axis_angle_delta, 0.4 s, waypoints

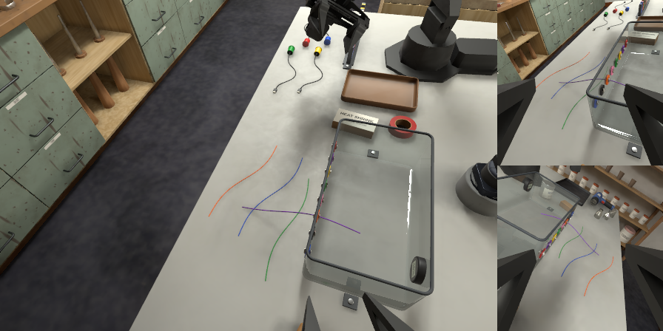R 334 -207 202, 4 97 -24, 86 9 51, 66. L 307 322 202, 36 -88 -31, -93 -30 -22, 65. Camera 361 410 561, 19 -58 -79, -98 -21 -8

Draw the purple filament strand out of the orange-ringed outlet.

right position: 0.5 1.1 -1.1; rotation: -0.18 -0.88 0.44 35.3
left position: 2.4 -2.4 -1.4; rotation: 0.45 -0.65 -0.61 34.3; gripper: 5.5
